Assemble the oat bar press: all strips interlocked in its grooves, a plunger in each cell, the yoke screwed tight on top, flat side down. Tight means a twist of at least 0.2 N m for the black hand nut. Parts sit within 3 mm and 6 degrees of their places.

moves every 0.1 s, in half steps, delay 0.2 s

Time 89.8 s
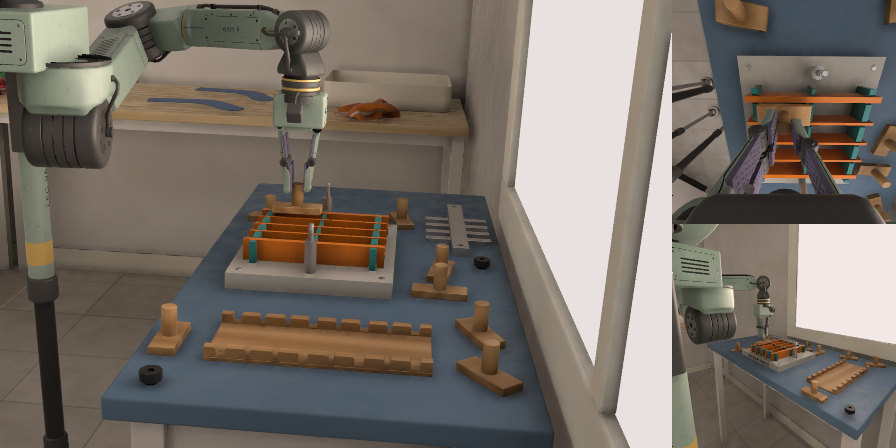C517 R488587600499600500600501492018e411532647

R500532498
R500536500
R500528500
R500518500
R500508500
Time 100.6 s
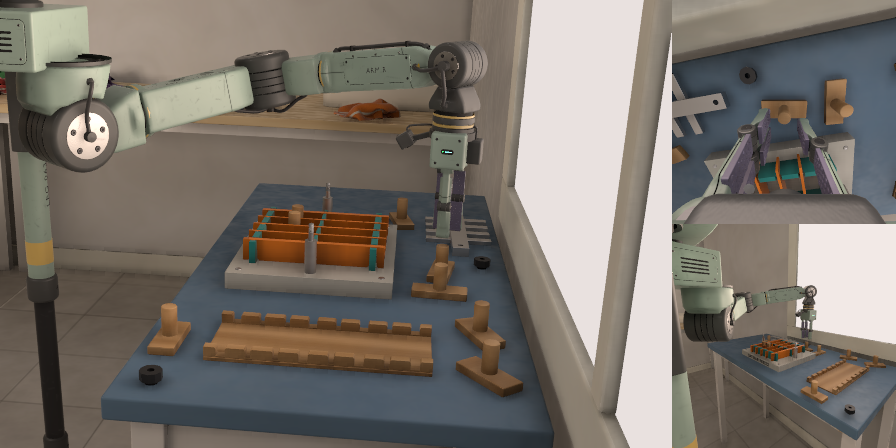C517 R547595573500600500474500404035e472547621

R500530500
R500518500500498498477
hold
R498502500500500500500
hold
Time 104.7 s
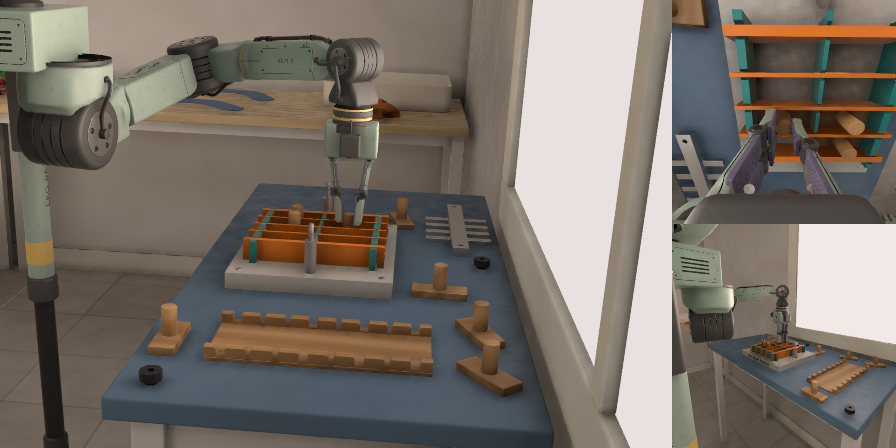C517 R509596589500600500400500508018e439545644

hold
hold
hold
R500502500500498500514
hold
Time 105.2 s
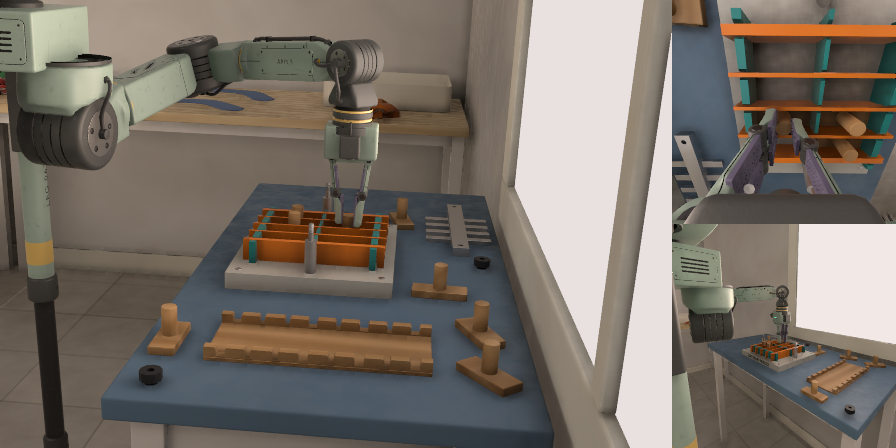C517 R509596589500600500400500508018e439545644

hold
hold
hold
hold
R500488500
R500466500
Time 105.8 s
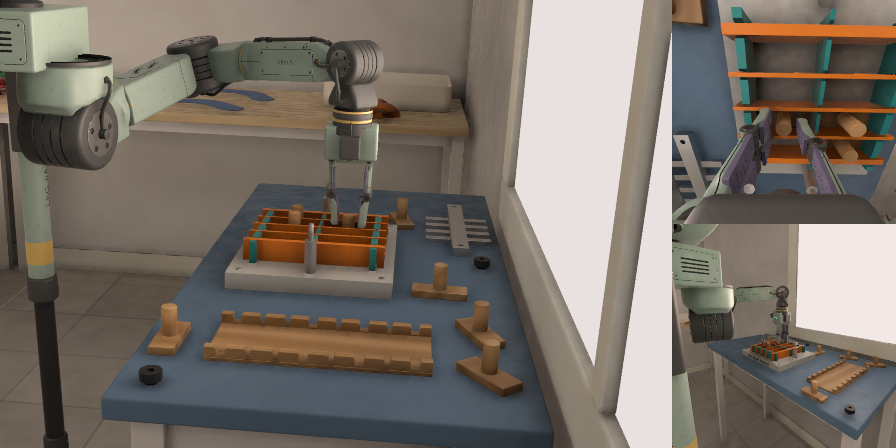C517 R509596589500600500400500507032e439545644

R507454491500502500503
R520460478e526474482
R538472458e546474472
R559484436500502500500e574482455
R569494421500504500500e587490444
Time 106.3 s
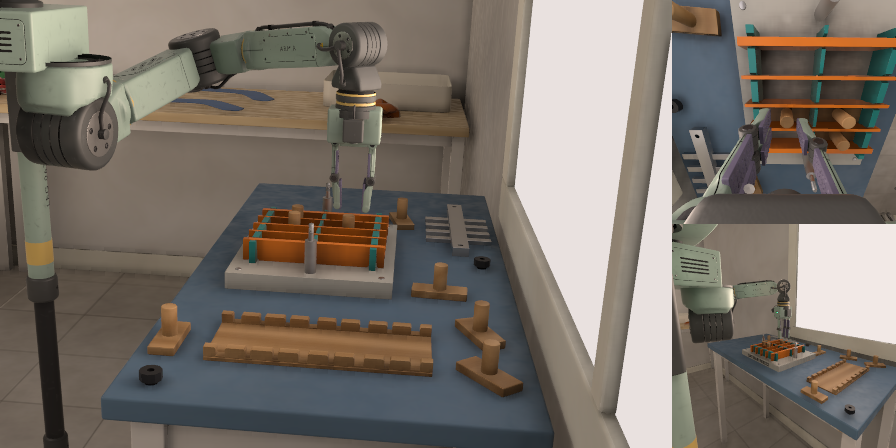C517 R511588587500600500400500508035e441541642

R573500419500504500500e587496438
R571500419500504498500e582496432
R571502419500506498500e576498429
R571510421e570502427
R566522430500504498500
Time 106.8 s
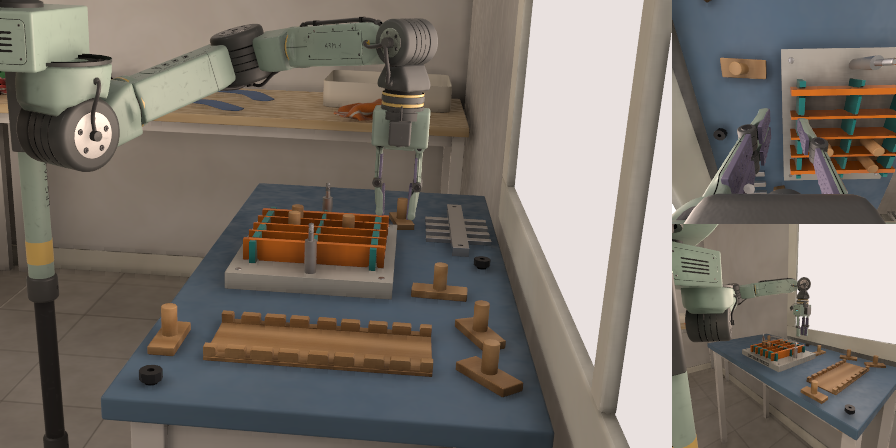C517 R531586565500600500401500512035e467538623

R551528445
R529532469
R513524487
R504512496
hold
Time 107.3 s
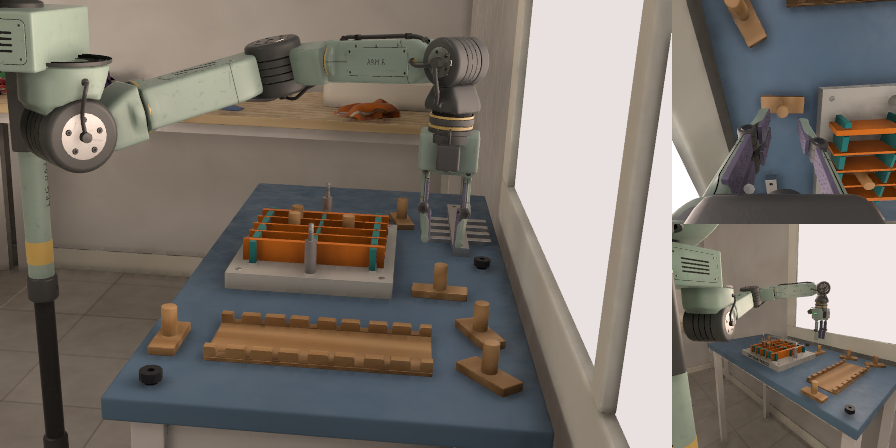C517 R544592550500600500401500514035e478541611

hold
hold
hold
R498514502
R496528502
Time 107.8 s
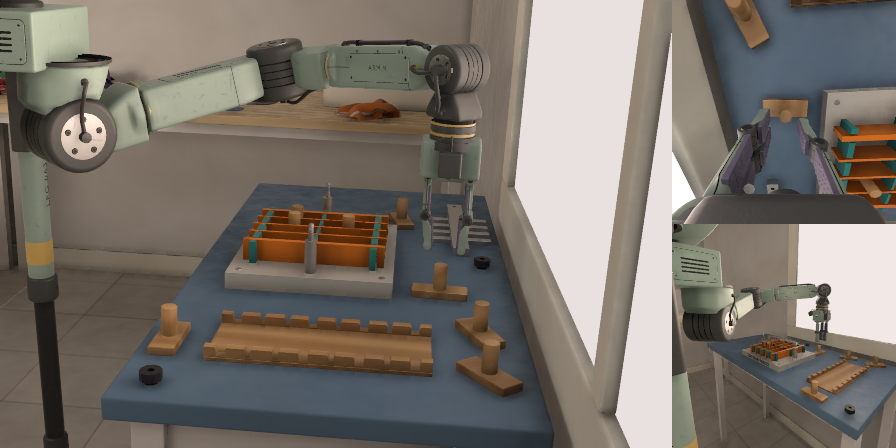C517 R544593550500600500401500514035e478542611

R498536502
R500538500500502500500e502512502
R500530500
R500518500500500500477
hold
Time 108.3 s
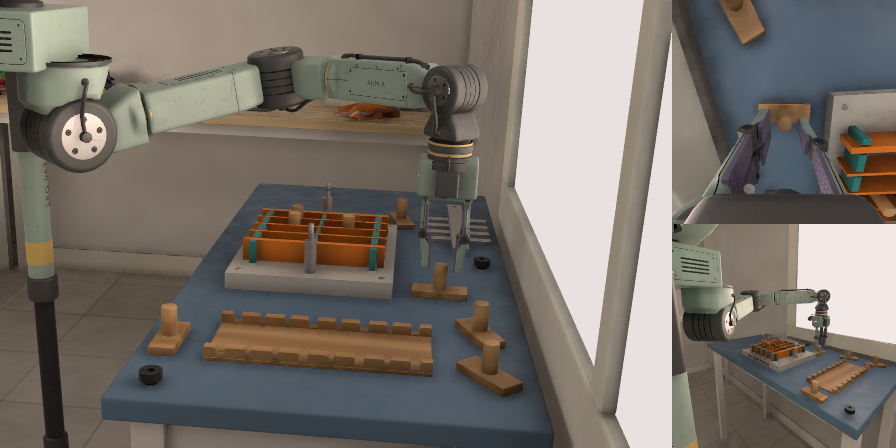C517 R544601550500600500401500515035e478545612

hold
hold
hold
hold
hold
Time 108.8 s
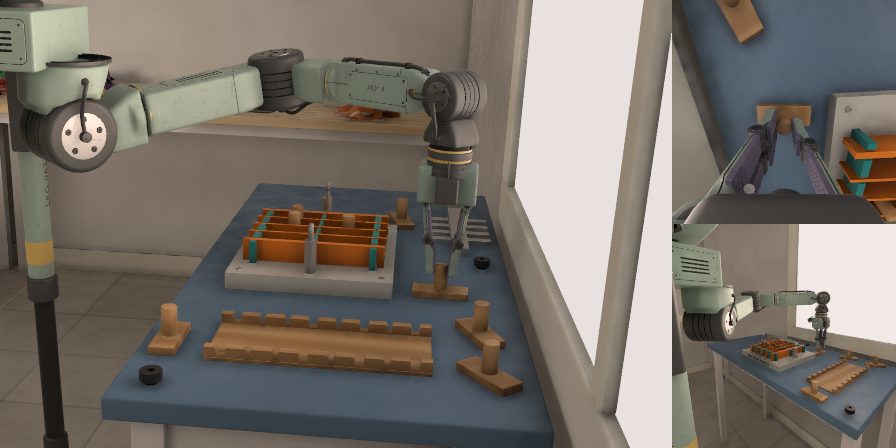C517 R544602550500600500401500515019e478546612

hold
R500494500500500500490
R496468502
R491438507
R474414520e479456514
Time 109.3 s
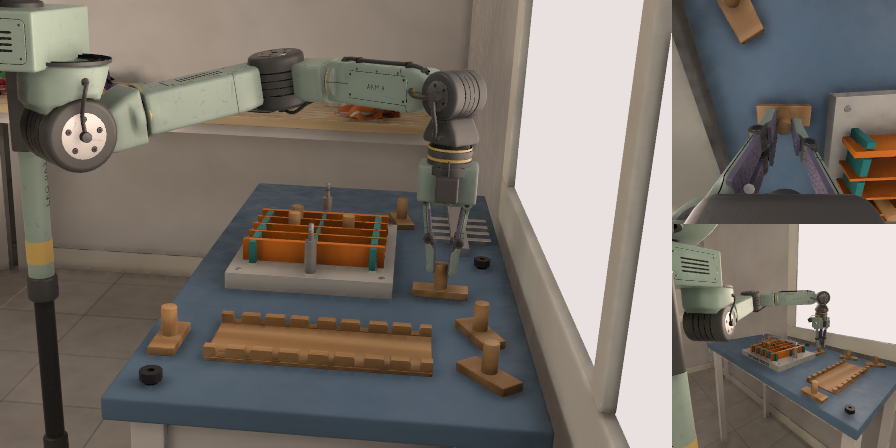C517 R544601550500600500401500515018e478546612

R455406536500498502500e463448530
R434422552500496502500e444458551
R419446564500496502500e432474564
R412468572500494502500e418486574
R407486577500494502500e412496574
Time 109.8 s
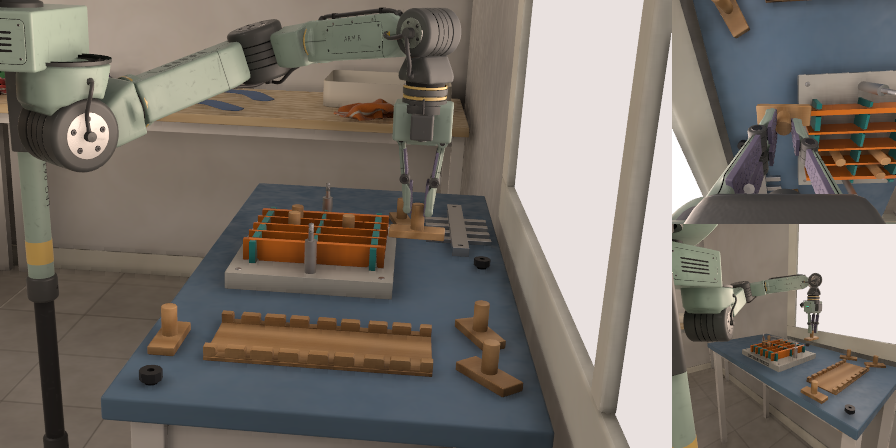C517 R530579561501600500401501513018e466534623

R412510570500494502500e414510568
R423530561e423520557
R451540541e451524537
R478542520e476522520
R492528505
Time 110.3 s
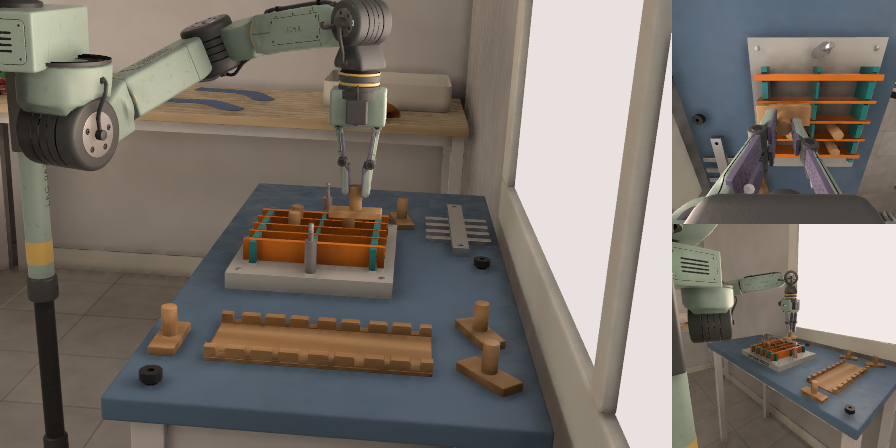C517 R509582578501600500400501509018e445537639

hold
R500500500500498500500
hold
hold
R500504500
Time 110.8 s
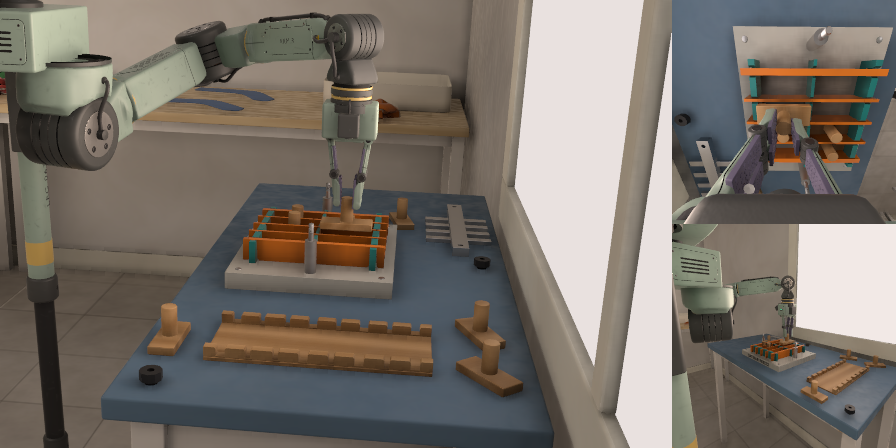C517 R509586578500600500400500508018e444538640

R500510502
R500520502
R500526500
R500532500
R500534500
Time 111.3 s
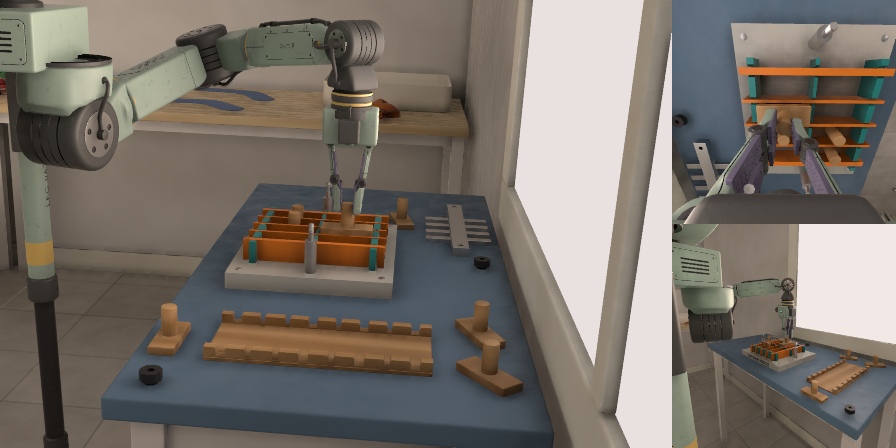C517 R509589579500600500400500508018e444540640

R500528500
R500520500
R500510500
hold
hold
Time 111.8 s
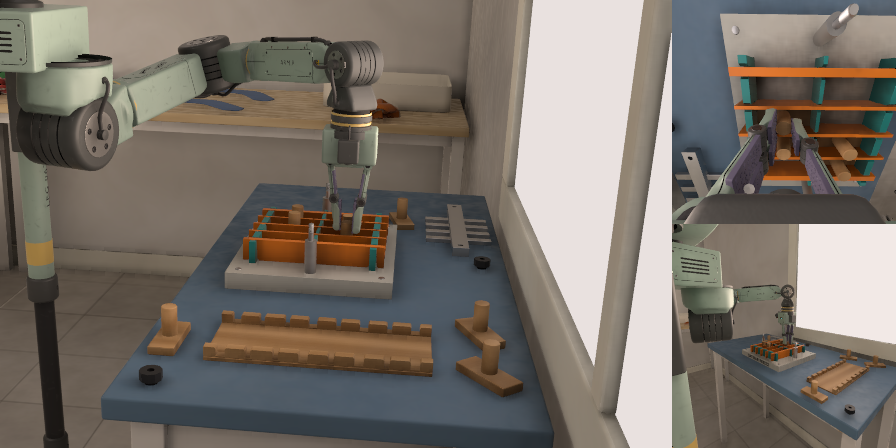C517 R509596579500600500400500508018e444544641

R500502500500500500514
Re498494500
hold
hold
hold
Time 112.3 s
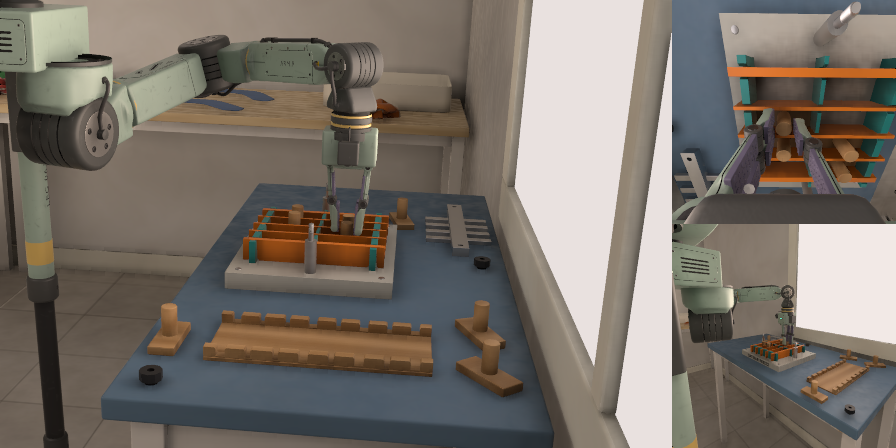C517 R509596579500600500400500508032e444544641

hold
R500486500
R500464500
R505454512500494500503
R513460531500482500500
R523472554500466500500e484480501
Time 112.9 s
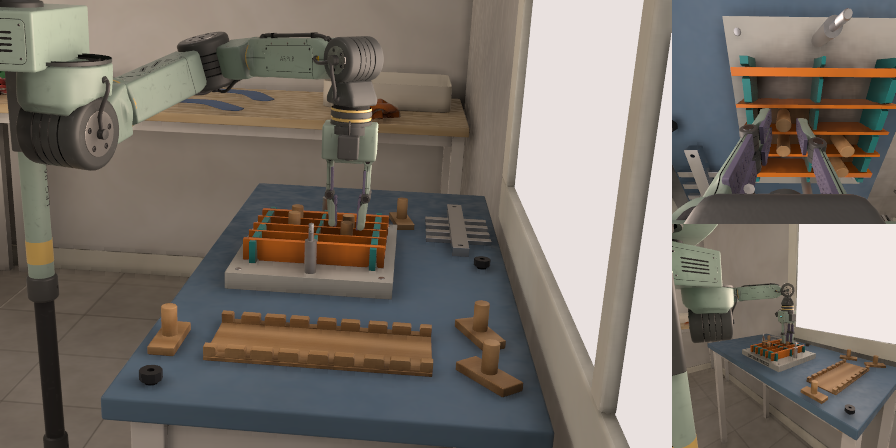C517 R509591579500600500400500508032e444541641

R531486572500450500500e480482504
R535494579500440500500e480488506
R535498579500436500500e486490503
R531500574500438500500e488494503
R528500570502438500500e492492501
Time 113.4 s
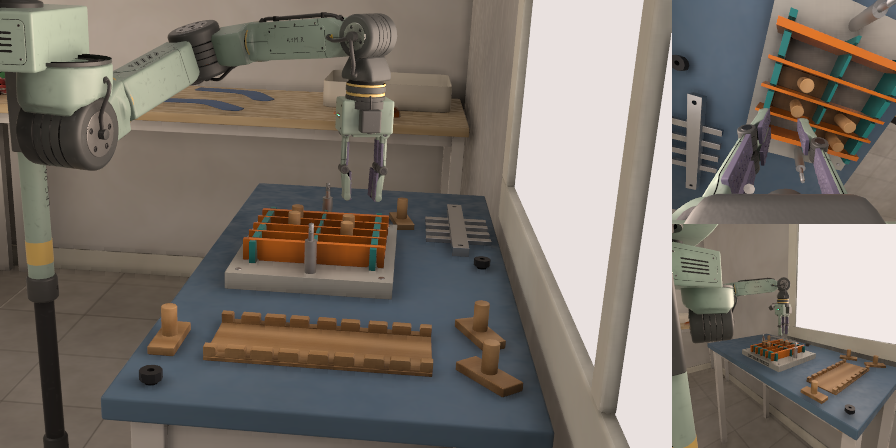C517 R516586596500600500406500466035e439537642

R528500568502438500500e498490498
R530500566502438498500e500492498
R530500570502436498500e502494498
R530500568500438500500e508496495
R531502572500438500500e513496493
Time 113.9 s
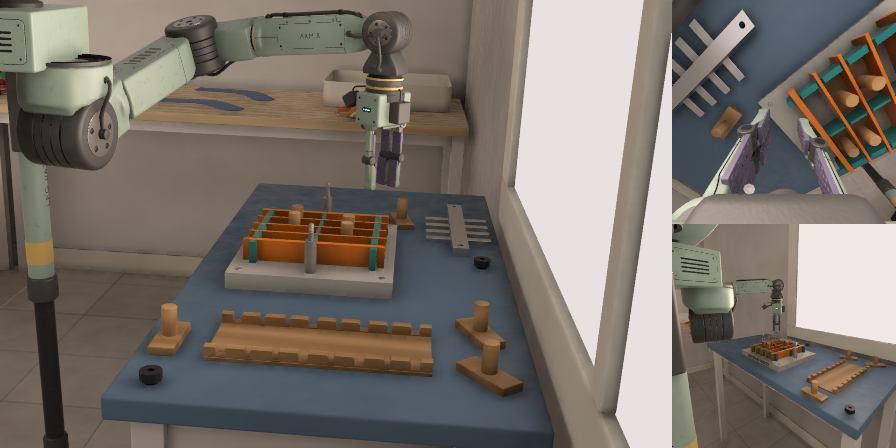C517 R524586615500600500441500419035e439536642

R533504575502436500500
R533510577502438498500
R535518579502442498500
R528528566502456500500e521514492
R518532539502476500500e514514497
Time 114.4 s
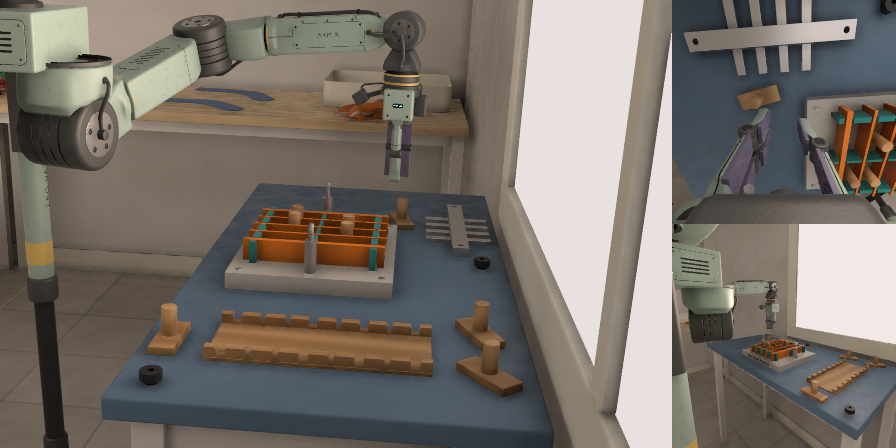C517 R532587633500600500490500400035e442536640

R508526519502490498500e504510502
R503514506
R500504500500500500500
R502498498500500500500
hold
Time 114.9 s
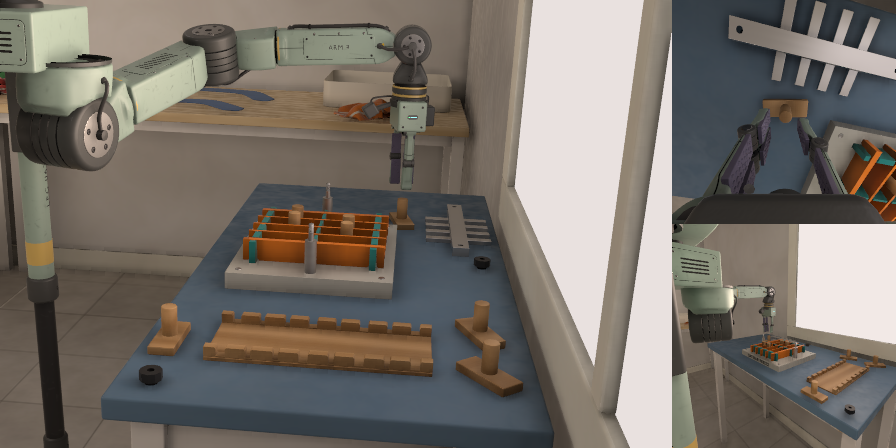C517 R536593643500600500513500401035e446539639

R500506498
R498520498
R498532498
R500538498
R500532500
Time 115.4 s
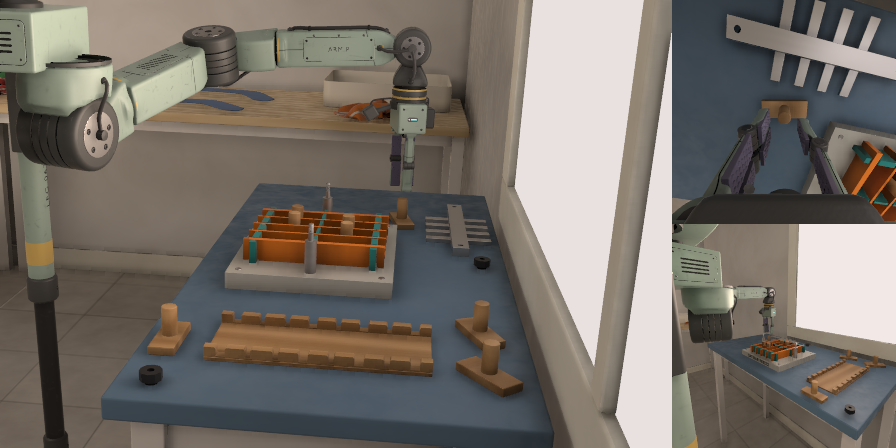C517 R536595643500600500513500401035e446540640

R500522500
R500512500500500500477
hold
hold
hold
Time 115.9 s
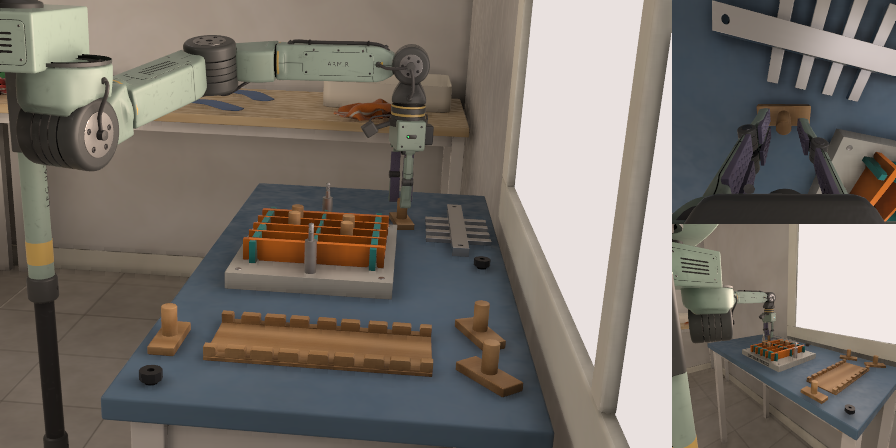C517 R536602642500600500513500401034e446544641

hold
hold
hold
hold
R500500500500500500490
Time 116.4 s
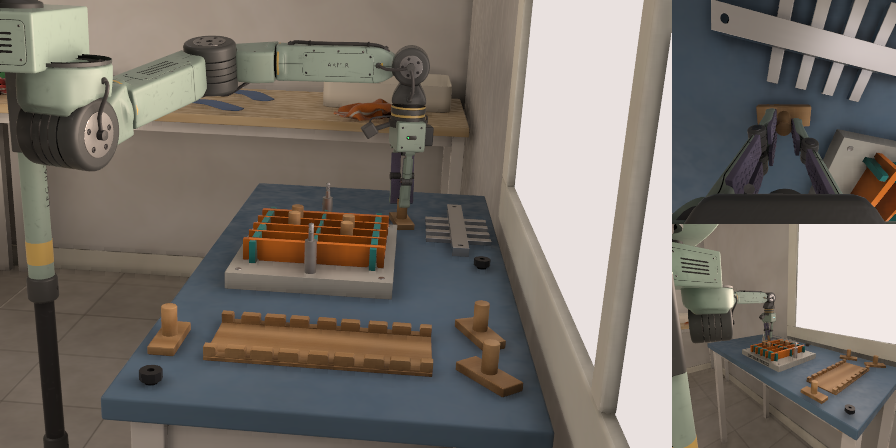C517 R536602642500600500513500401018e446544641

hold
R498486498500498500500
R495460494500496500500e496474496
R488436479500486500500e489458495
R476424458500470500500e478454498
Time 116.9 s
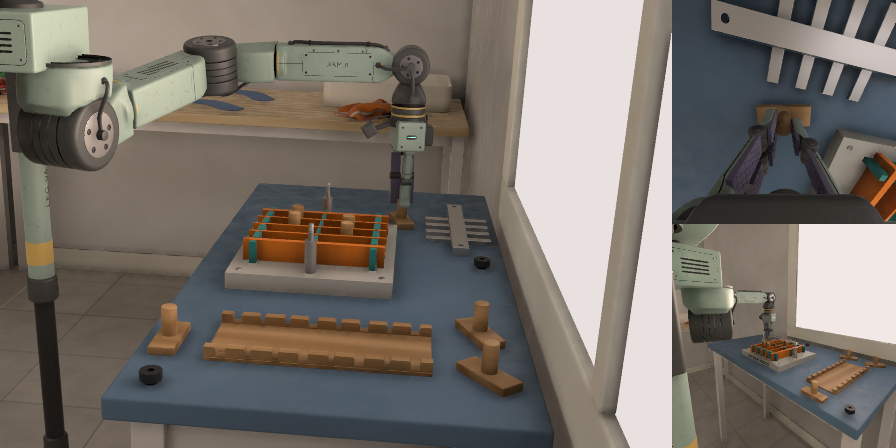C517 R536601642500600500513500401018e445544641

R465432441500454500500e470454501
R460450435498444500500e466456501
R462470437498440500500e472462499
R464482439498438502500e476472498
R464488437498438502500e482494506
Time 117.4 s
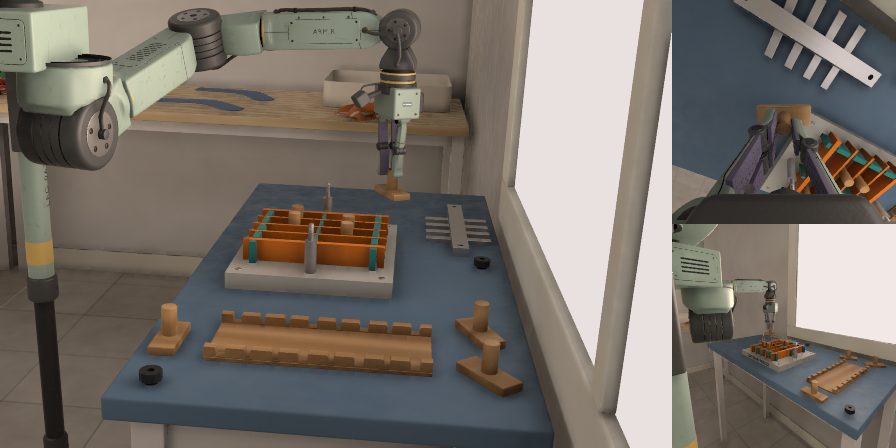C517 R528584629501600501549500413018e437530640

R467490441498440500500e484496505
R465496441498438500500e485502507
R462498439498438502500e489508507
R462500437498440502500e488498503
R462508433500444500500e492506505
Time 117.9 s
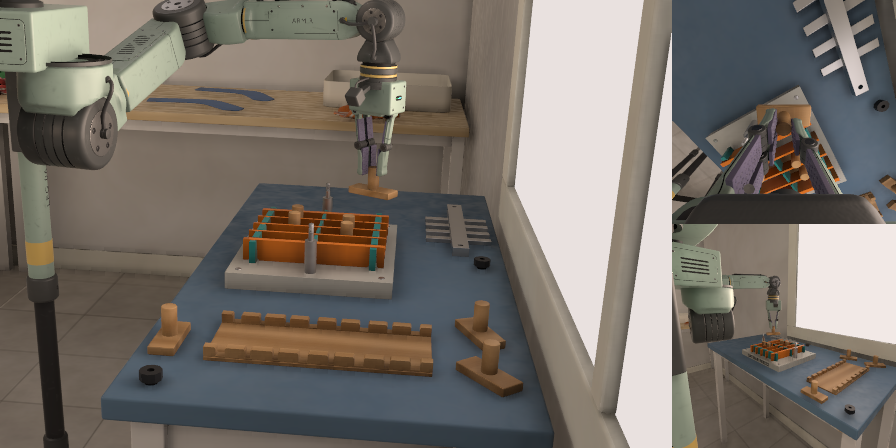C517 R519581614501600500586500449018e433528641

R469514445500456500500e497518508
R481524466498474500500
R491522485498488502500
R495512494
hold
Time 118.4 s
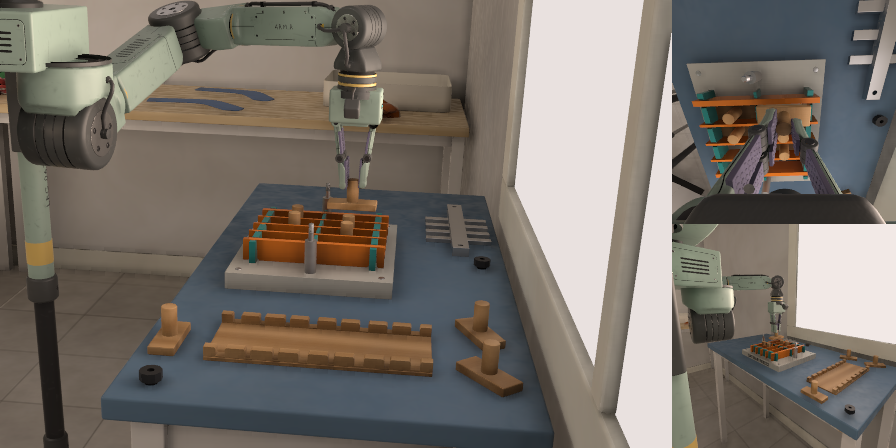C517 R511584599500600500599500490018e432531643

hold
hold
R502504500
R502508500
R502516500
R502526500
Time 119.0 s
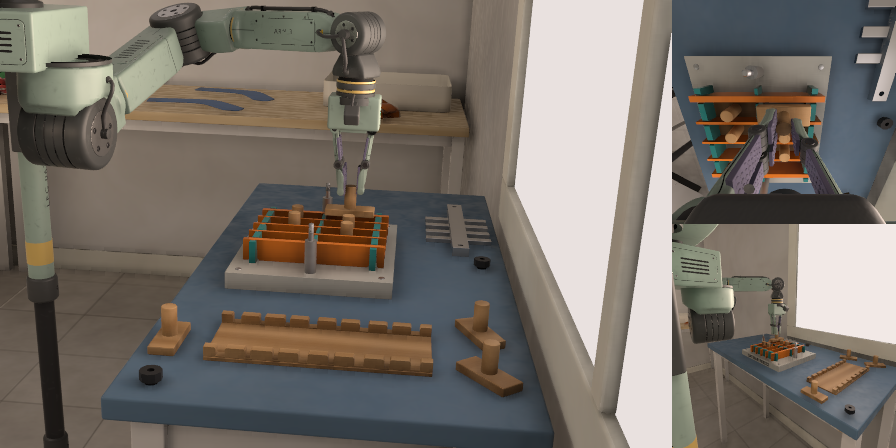C517 R510586599500600500600500491018e432532643

R500534500
R500534500
R500526500
R500518500
R500510500
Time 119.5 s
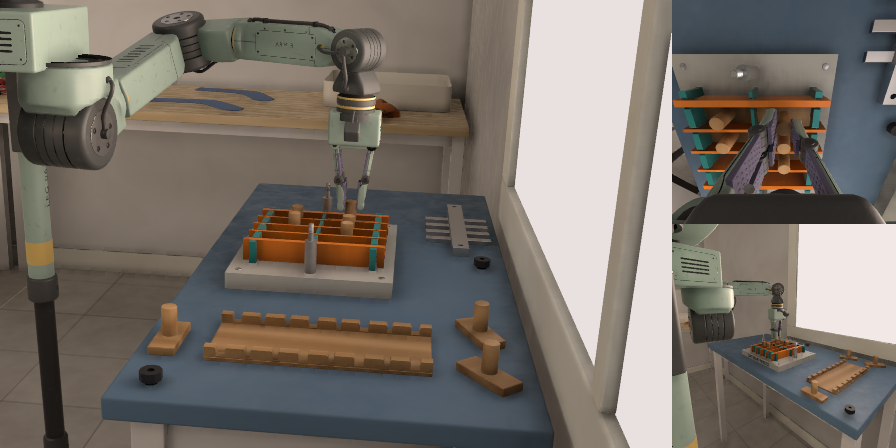C517 R511594599500600500600500491018e433536644

R500504500
hold
hold
R500500500500500500514
hold
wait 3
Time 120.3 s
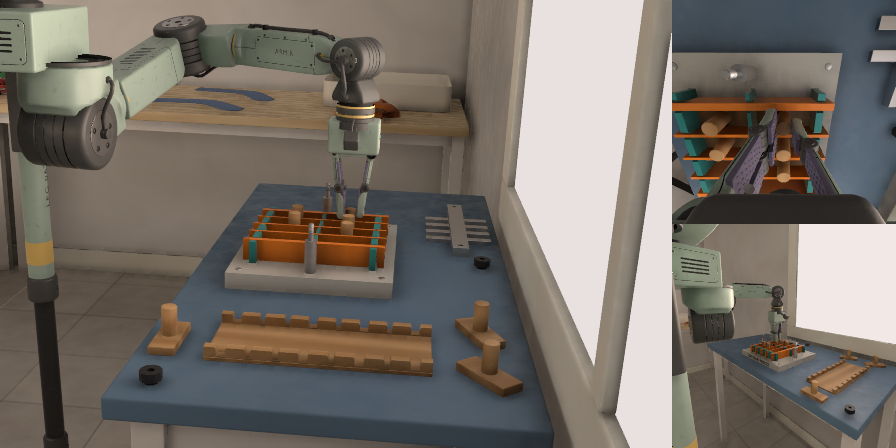C517 R511596599500600500600500491018e433537644

hold
hold
hold
hold
hold
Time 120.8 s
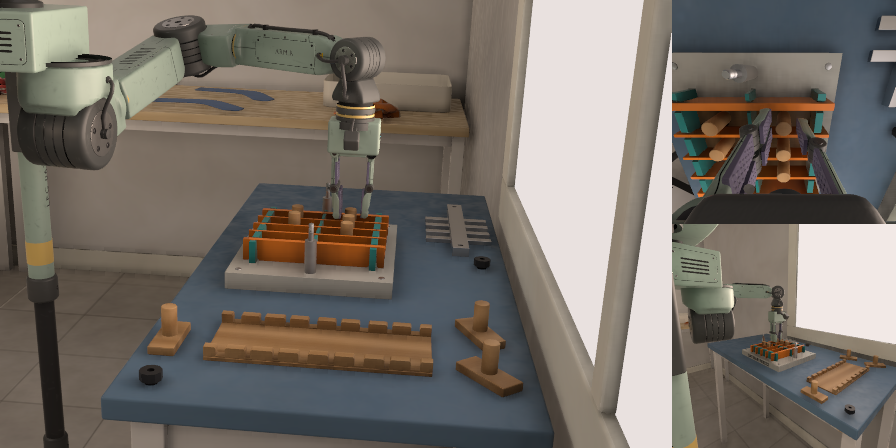C517 R511596599500600500600500491032e433537644

R500488500
R500466500e497478494
R507454487500504500503
R517458464500510500500
R530474437500518500500
R542488414500528500500e577492461
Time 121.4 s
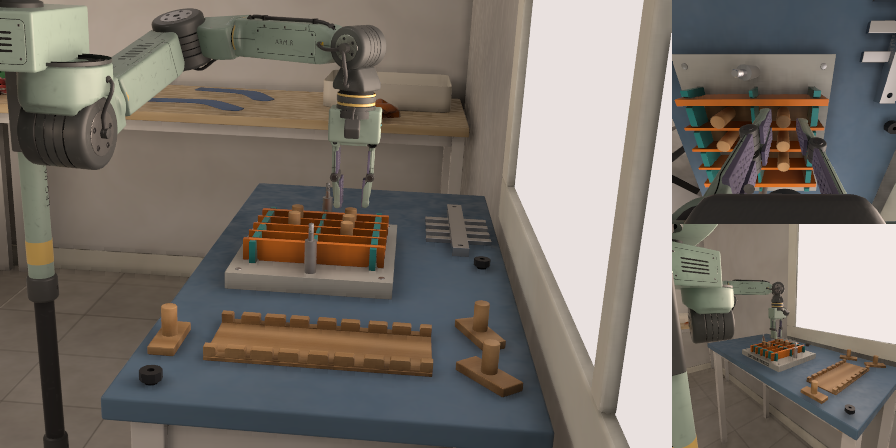C517 R511590598500600500600500490033e433533643

R551494399500536500500e590496450
R553500395500540500500e589502446
R551500397500542500500e587506440
R551500397500544498500e584508434
R551502397500546498500e578510431
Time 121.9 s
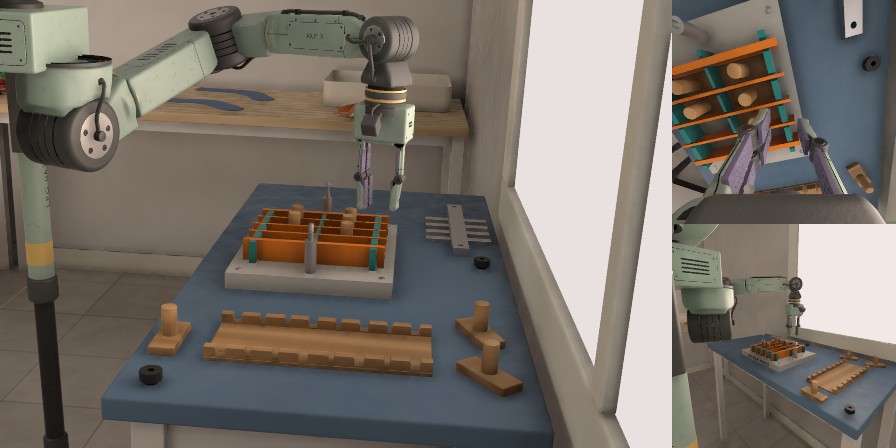C517 R524586572499600500592501460035e458532628

R551502397498546498500e574510425
R553500395498546498500e571512417
R553500395500546498500e566512410
R553502395500544498500e560510404
R551502397500542498500
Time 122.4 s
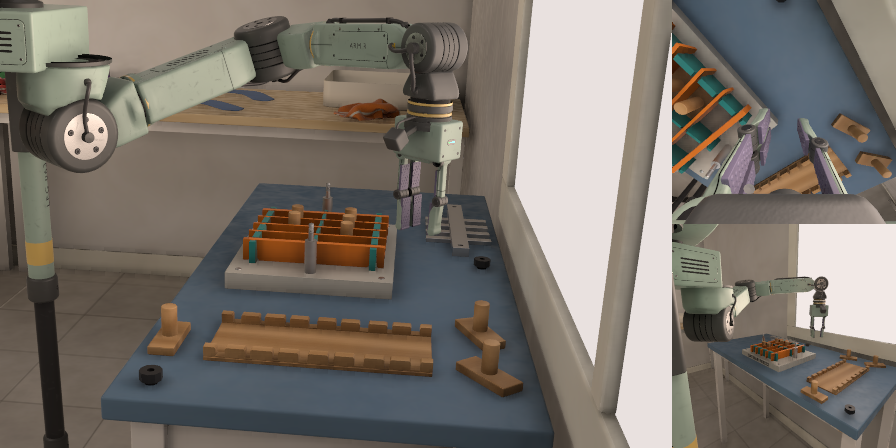C517 R537586547499600500570500428035e475534612

R549508401500538498500
R548520407500532498500
R539528426500522498500
R524532458498512498500
R512526483498506498500e505510486
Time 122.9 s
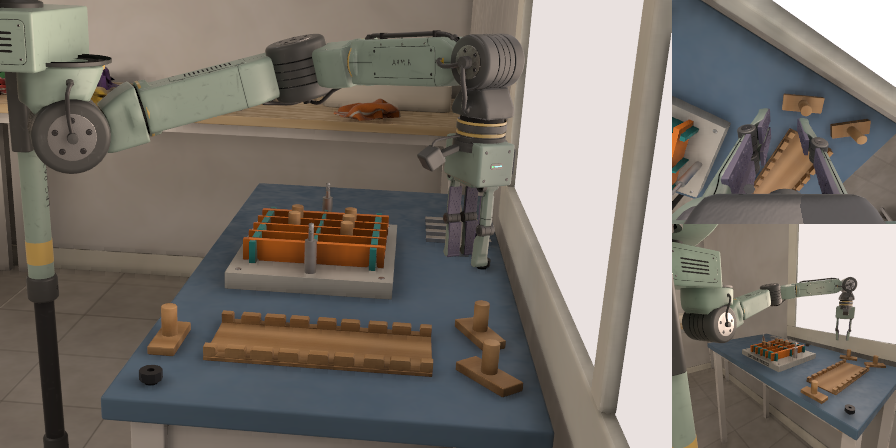C517 R551589517499600501537501407035e491540580

R504514496
hold
hold
hold
hold
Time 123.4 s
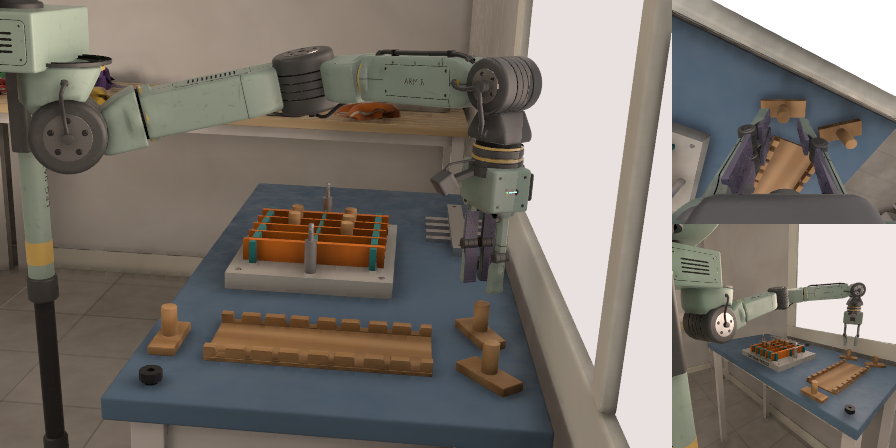C517 R554593513500600500533500406035e491541578

R500514500
R498526500
R498538502
R500538502
R500530500
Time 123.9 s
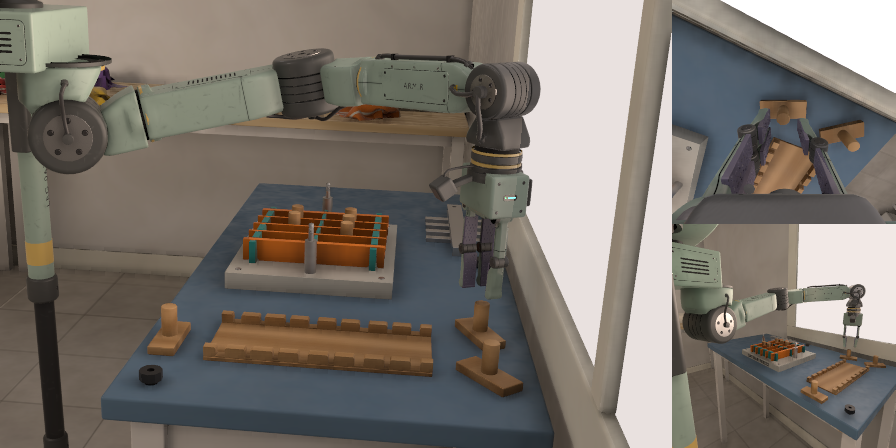C517 R553596513500600500533500406035e491543578

R500516500500500500477
R500506500
hold
hold
hold
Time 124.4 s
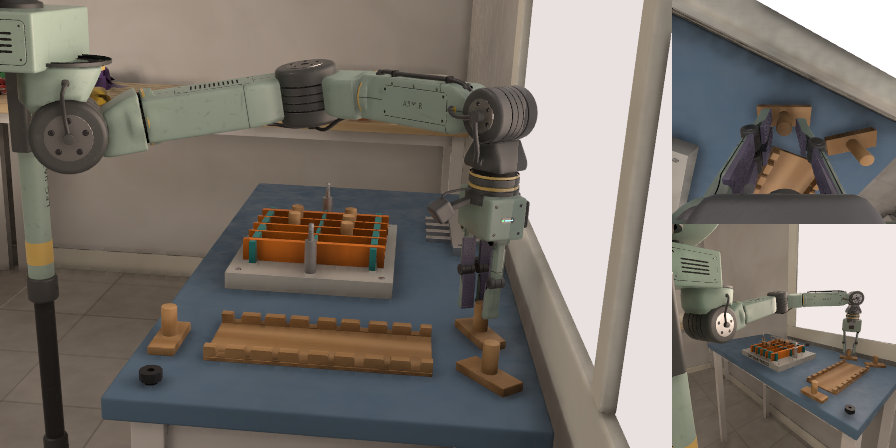C517 R553602513500600500533500406027e492546579

hold
hold
R500500500500500500490
R498496500
R494474505500498500500
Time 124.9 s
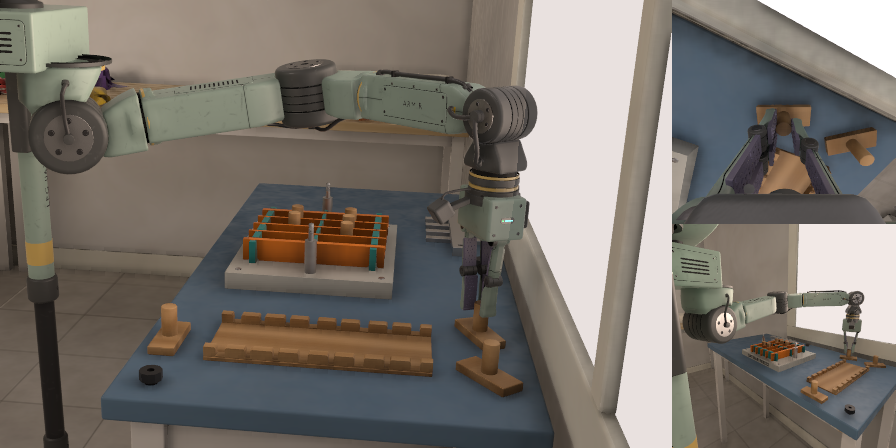C517 R553602513500600500533500406018e492546579

R489448515500494500500e491466513
R473430535500484500500
R455430556500472500500
R440444572500462502500
R435458580500452502500e454464591
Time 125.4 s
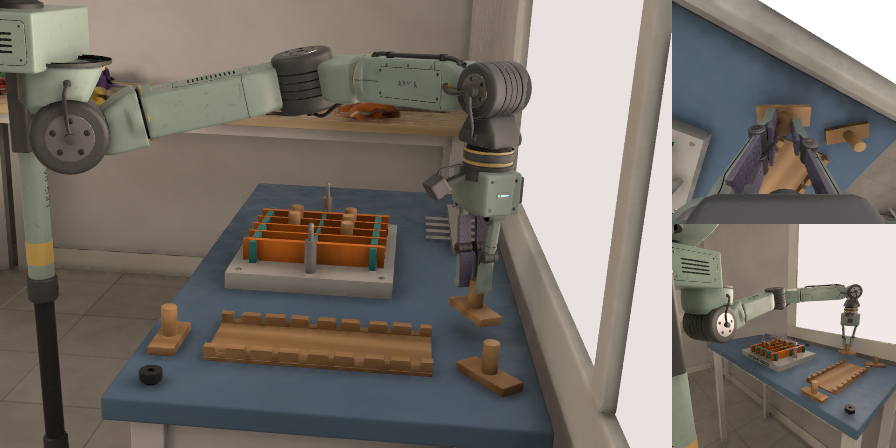C517 R549591518501600500541500409018e488538588

R433472582500446502500e446466591
R429480585500442502500e440472590
R428488589500440502500e432474589
R430492589500440502500e427478583
R430496587498442504500
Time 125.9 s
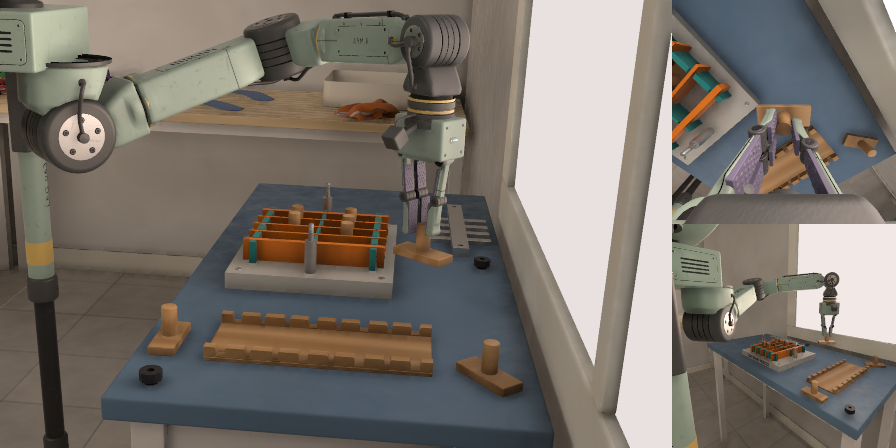C517 R533582538501600500575499434018e476531608

R428500587498444504500e425512581
R431506583500450502500e428522573
R439512576500460502500e427514561
R459520552500474502500e445508541
R478524528500486502500
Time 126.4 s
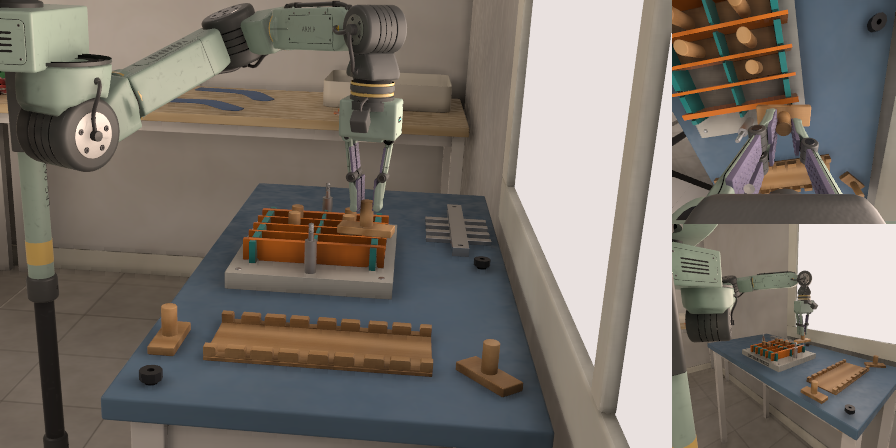C517 R514582560501600500598499479018e456530630

R491518511
hold
hold
hold
R502504500
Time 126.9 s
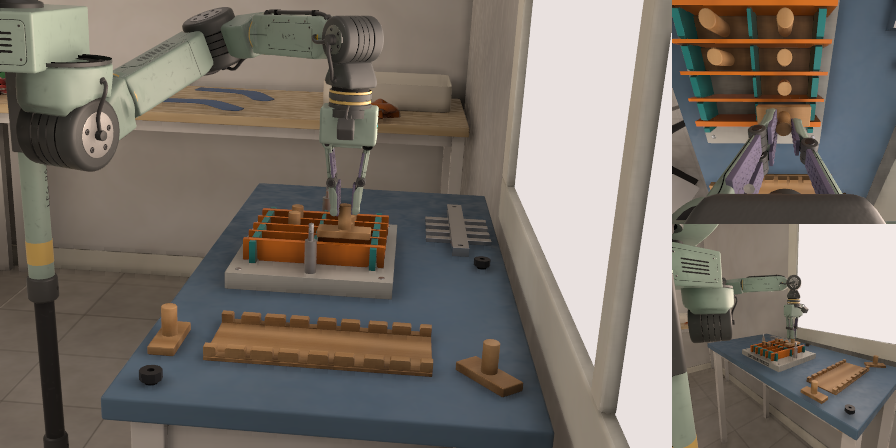C517 R508586568500600500600500492018e448532636

R502510500
R500518500
R500526500
R500532500
R500534500
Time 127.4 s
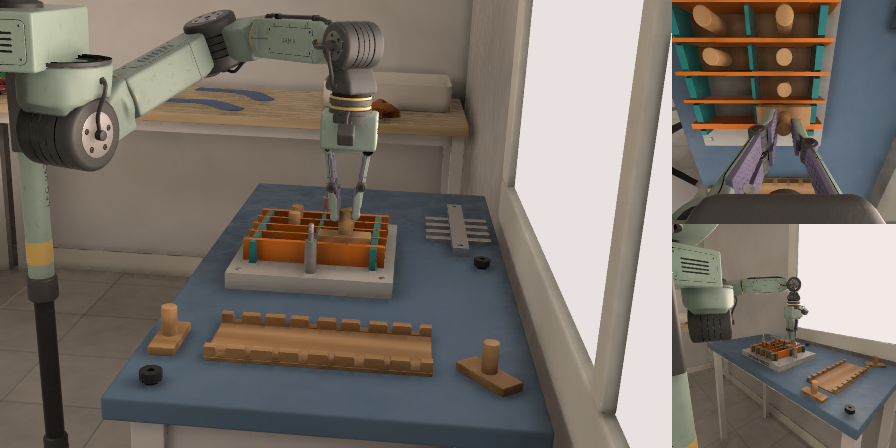C517 R508589568500600500600500492018e448533636

R500528500
R500518500
R500508500
R500504500
hold
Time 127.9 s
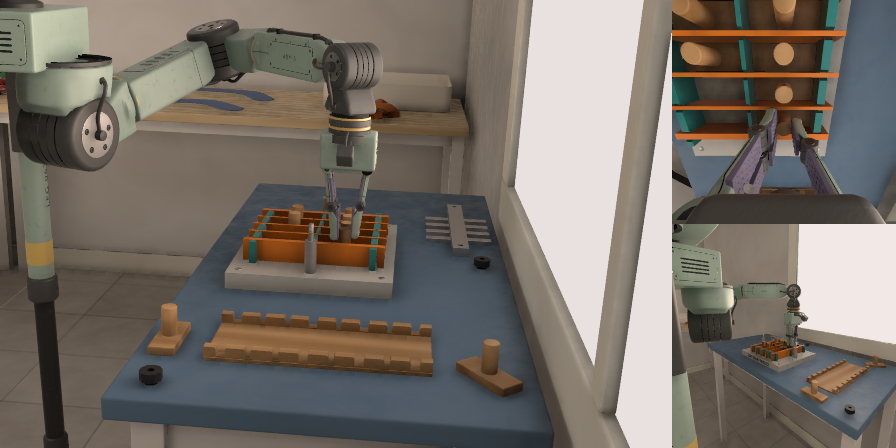C517 R508596568500600500600500491018e449537637

hold
R500500500500500500514
hold
hold
hold
hold
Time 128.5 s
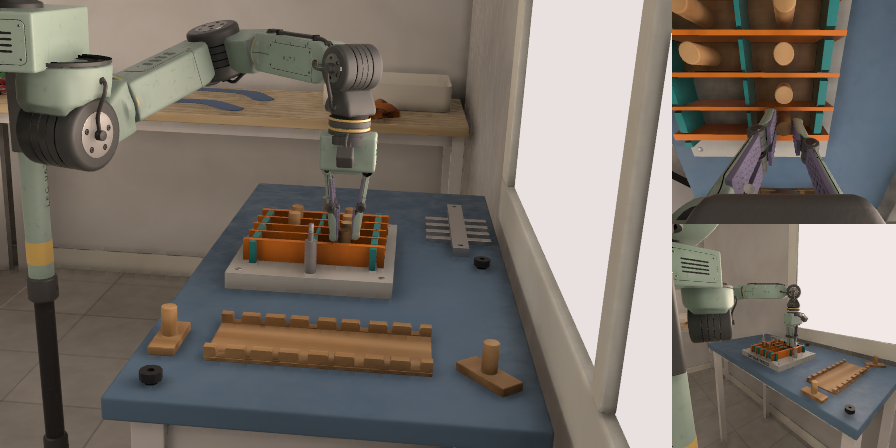C517 R508596568500600500600500492022e449537637

hold
R500496500
R498474496500502500500
R491448491500506500500
R473430470500516500503e499462486
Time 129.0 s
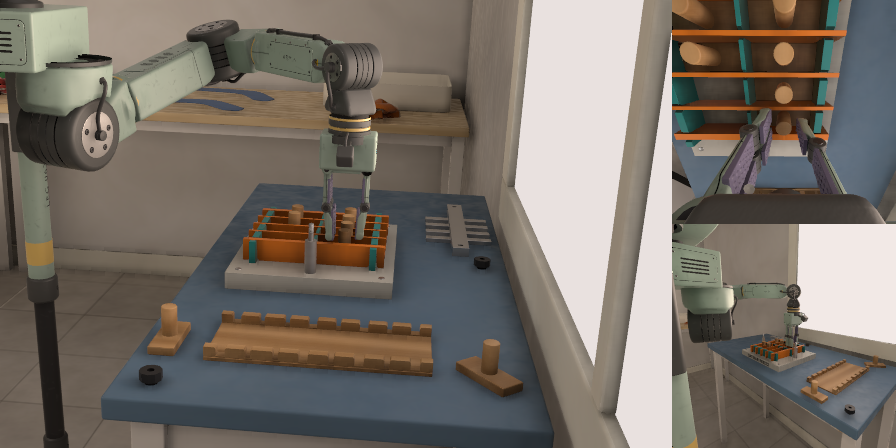C517 R508594568500600500600500491032e449537637

R457428448500528500500
R441442429500540500500
R434462420500550500500
R430476416500558502500
R430484414500562502500e547492462
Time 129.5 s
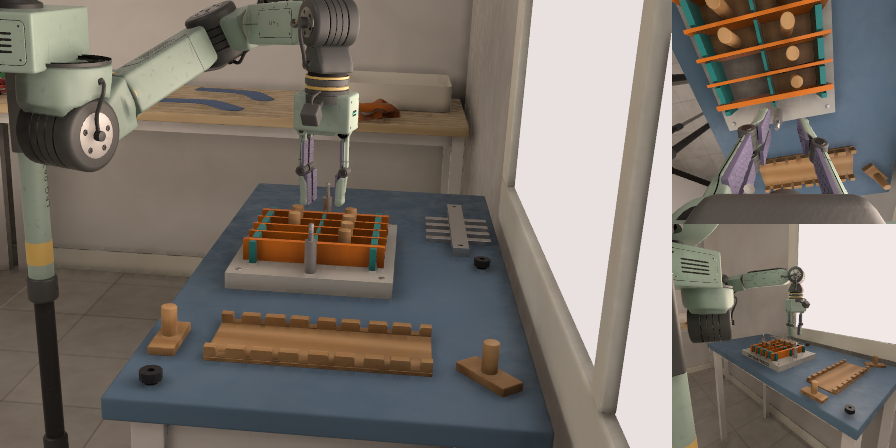C517 R498579556501600500595499468035e450530633

R432492416500562502500e548492457
R432496418500564500500
R432500418498564500500
R434504420498562502500
R432510416500562502500
